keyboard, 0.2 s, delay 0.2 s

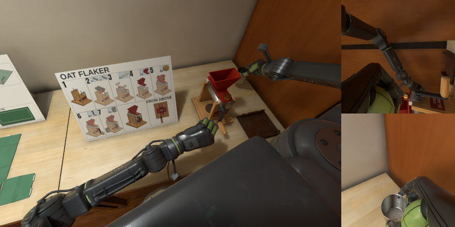R 371 509 593, -45 82 36, 63 0 78, 34, tips 15 14 124, 15 80 125, 6 45 63, -10 43 56, -22 42 51. L 136 456 256, 50 31 81, -79 55 27, 0, tips 21 -44 80, 17 -48 125, 6 -44 74, -10 -40 66, -23 -39 60. Base. Head -29 56. Camera 1420, 0 83 56, 100 0 0

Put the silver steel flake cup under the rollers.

R> d1 r1 s23 q5 x15
